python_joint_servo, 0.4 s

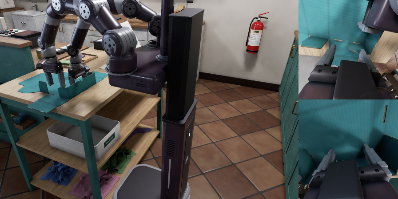R joints -24 59 16 78 0 27 26, 474 -4 15, 1 0 -100, -2 -100 0, 92. L joints -8 47 25 70 0 40 -83, 512 124 79, -4 0 -100, -100 1 4, 77. Torso joints 827. Base. Camera -412 927 602, 37 -79 -49, -91 -42 0
right.servo_j([-0.419, 1.029, 0.273, 1.357, -0.007, 0.474, 0.446])
right.gripper.move(0.092)
left.servo_j([-0.139, 0.816, 0.444, 1.227, 0.008, 0.699, -1.452])
left.gripper.move(0.077)
torso.move(0.827)
base.move(0.000, 0.000, 0.000)

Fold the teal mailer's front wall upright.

right.servo_j([-0.412, 0.948, 0.285, 1.425, 0.009, 0.479, 0.418])
left.servo_j([-0.139, 0.819, 0.459, 1.231, 0.006, 0.646, -1.449])
left.gripper.move(0.076)
torso.move(0.825)
